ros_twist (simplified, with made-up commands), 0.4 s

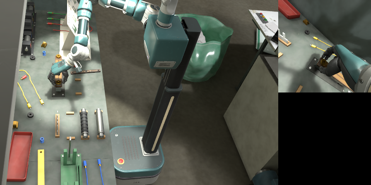R 544 -2 93, 0 -2 -100, 100 8 -1, 33, tips 15 23 124, 24 71 126, 6 71 125, -10 40 66, -21 39 60. Base. Camera 574 1259 1389, -25 -65 -72, -97 18 18

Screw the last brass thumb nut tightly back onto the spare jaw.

twist: {linear: {x: -0.001, y: -0.004, z: -0.004}, angular: {x: 0.00, y: 0.01, z: 1.48}}
gripper: {position: 0.033}
thumb: {thumb_x: 0.000, thumb_y: 0.000, thumb_z: 0.000}
index: {index_x: 0.000, index_y: 0.000, index_z: 0.000}
middle: {middle_x: 0.000, middle_y: 0.000, middle_z: 0.000}
ring: {ring_x: 0.000, ring_y: 0.000, ring_z: 0.000}
little: {little_x: 0.000, little_y: 0.000, little_z: 0.000}
cmd_vel: {linear: {x: 0.000, y: 0.000}, angular: {z: 0.000}}
